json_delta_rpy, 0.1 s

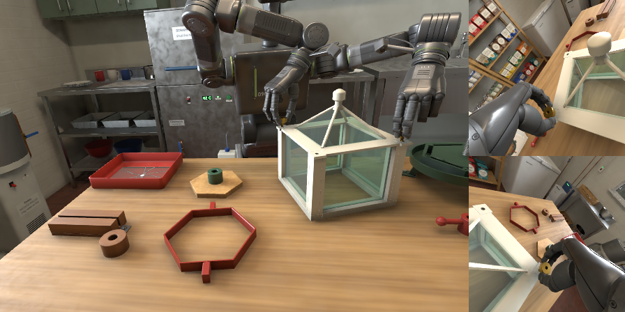R 439 -35 190, 0 0 -100, 38 -92 0, 19, tips 15 31 124, 23 64 125, 6 64 124, -10 43 56, -22 42 51. L 613 194 192, -1 0 -100, -76 65 0, 19, tips 16 -30 124, 23 -64 125, 6 -63 125, -10 -43 56, -22 -42 51. Base. Camera 1164 -195 399, -92 3 -39, 6 100 -7

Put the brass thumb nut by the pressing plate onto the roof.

{"right": {"position": {"x": 0.4, "y": 0.3, "z": 0.0}, "rotation": {"roll": -0.1, "pitch": 0.1, "yaw": -8.7}, "grip": 0.04}, "left": {"position": {"x": 0.4, "y": -0.3, "z": -0.5}, "rotation": {"roll": 0.1, "pitch": 0.1, "yaw": -7.4}, "grip": 0.04}}
